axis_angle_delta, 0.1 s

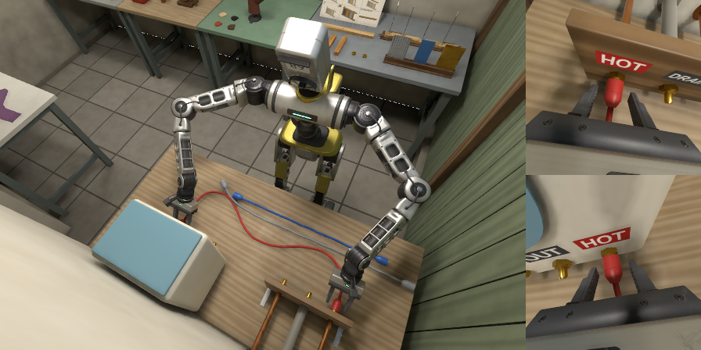R 587 -363 59, 63 -4 -78, -6 -100 0, 55. L 626 336 58, 64 -4 -77, -6 -100 0, 55. Base. Camera 808 225 1172, -44 -28 -86, -41 91 -8

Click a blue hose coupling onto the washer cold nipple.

right position: -0.1 0.1 0.5
left position: -0.1 0.1 0.4; rotation: -0.13 0.99 0.08 0.1
